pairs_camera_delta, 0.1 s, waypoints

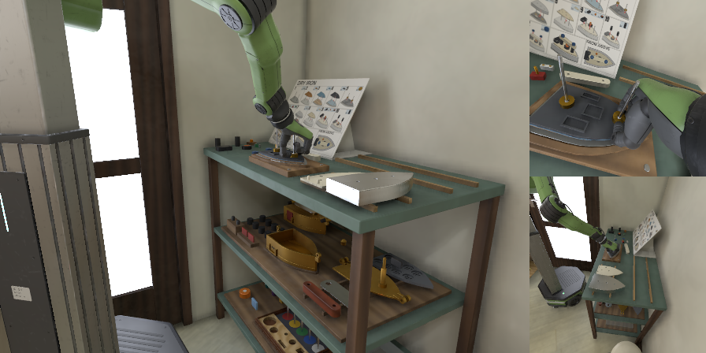R 88 -59 1044, -8 85 52, 92 -14 36, 10, tips 14 29 106, 18 63 108, 7 43 71, -10 40 63. Base. Camera 1050, -1 -97 -26

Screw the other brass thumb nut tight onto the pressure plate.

position x=+2 y=+1 z=-1 rotation rx=+0.0 ry=+20.4 rz=+5.0 grip=-10 thumb thumb_x=+7 thumb_y=+25 thumb_z=-14 index index_x=+4 index_y=-23 index_z=-15 middle middle_x=+0 middle_y=+0 middle_z=-3 ring ring_x=+0 ring_y=+0 ring_z=-2 | base forward=+0 left=+0 turn_left=+0.0
